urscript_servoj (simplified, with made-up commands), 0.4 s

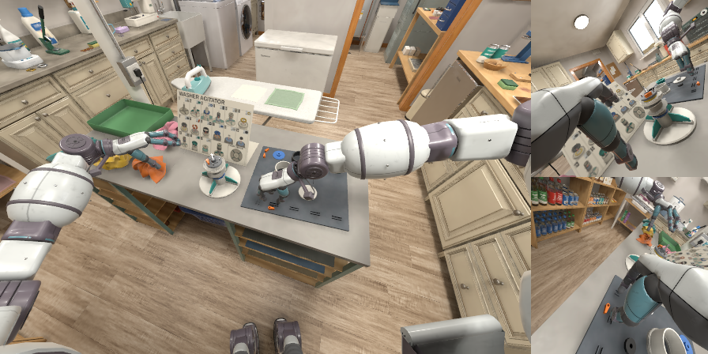R joints 99 52 -115 122 66 -31 6, 503 -72 94, 1 0 -100, 31 95 0, 21, tips 21 29 153, 23 87 155, 9 54 93. L joints 40 46 -14 79 117 -69 -75, 717 345 175, 22 -55 -80, -31 74 -60, 119, tips 21 14 152, 30 -130 154, 6 -130 154. Torso joints 532. Base. Head -6 52. Camera 149 -8 701, 61 -7 -79, -11 -99 0
right: servoj([1.7306, 0.9086, -2.0074, 2.1353, 1.1522, -0.5335, 0.0976])
right: rq_move(210)
right: set_thumb([0.021, 0.029, 0.153])
right: set_index([0.023, 0.087, 0.155])
right: set_middle([0.009, 0.054, 0.093])
left: servoj([0.6985, 0.7998, -0.2471, 1.3808, 2.0408, -1.2071, -1.3063])
left: rq_move(0)
left: set_thumb([0.021, 0.014, 0.152])
left: set_index([0.030, -0.130, 0.154])
left: set_middle([0.006, -0.130, 0.154])
set_torso([0.532])
set_base([0.000, 0.000, 0.0000])
set_head([-0.1095, 0.9133])

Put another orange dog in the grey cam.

right: servoj([1.6707, 0.8886, -2.0132, 2.0852, 1.1155, -0.4967, 0.0794])
right: set_thumb([0.021, 0.030, 0.153])
right: set_index([0.023, 0.087, 0.154])
right: set_middle([0.009, 0.054, 0.092])
set_base([0.000, 0.000, 0.0001])
